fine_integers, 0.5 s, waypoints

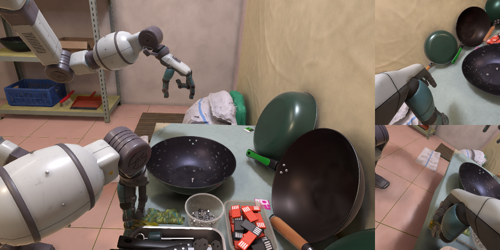R 531 -60 32, -2 -31 -95, 6 95 -31, 16, tips 21 36 154, 30 72 155, 6 73 155. L 611 442 220, 0 1 -100, -100 -1 0, 57, tips 21 -5 153, 21 -110 154, 9 -54 92. Camera 706 -559 575, -5 89 -44, 100 7 3
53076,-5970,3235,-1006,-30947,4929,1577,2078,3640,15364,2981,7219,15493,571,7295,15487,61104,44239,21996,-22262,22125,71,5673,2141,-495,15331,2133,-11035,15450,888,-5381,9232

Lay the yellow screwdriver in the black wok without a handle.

52357,-5939,3232,-1219,-30886,4880,1757,2080,3542,15364,2981,7320,15493,571,7395,15487,61134,44203,21964,-22354,22025,99,5638,2125,-502,15335,2135,-11058,15449,889,-5383,9244
